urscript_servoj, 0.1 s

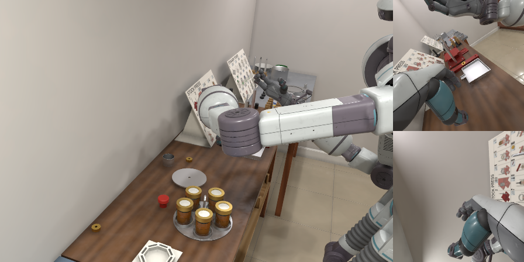R joints 0 5 21 128 129 -34 22, 496 -283 389, 24 66 71, 94 -35 1, 80, tips 21 7 153, 33 108 155, 9 108 155. L joints 92 24 -91 92 94 -50 -30, 643 -131 136, -1 1 -100, 2 100 1, 71, tips 21 -13 153, 34 -104 155, 9 -103 155. Torso joints 523. Base. Camera 307 1305 862, 27 -86 -43, -94 -33 7
servoj([0.0008, 0.0876, 0.3610, 2.2367, 2.2496, -0.5888, 0.3794]) # right
rq_move(83) # right
set_thumb([0.021, 0.007, 0.153]) # right
set_index([0.033, 0.108, 0.155]) # right
set_middle([0.009, 0.108, 0.155]) # right
servoj([1.6022, 0.4250, -1.5931, 1.6004, 1.6467, -0.8798, -0.5211]) # left
rq_move(104) # left
set_thumb([0.021, -0.013, 0.153]) # left
set_index([0.034, -0.104, 0.155]) # left
set_middle([0.009, -0.103, 0.155]) # left
set_torso([0.523])
set_base([0.000, 0.000, 0.0000])

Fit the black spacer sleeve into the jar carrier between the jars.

servoj([-0.0002, 0.0886, 0.3616, 2.2370, 2.2494, -0.5892, 0.3796]) # right
set_index([0.034, 0.108, 0.154]) # right
set_middle([0.009, 0.109, 0.155]) # right
servoj([1.6058, 0.2886, -1.5904, 1.4792, 1.6344, -0.8731, -0.5028]) # left
rq_move(102) # left
set_thumb([0.021, -0.012, 0.153]) # left
set_base([0.000, 0.000, 0.0001])
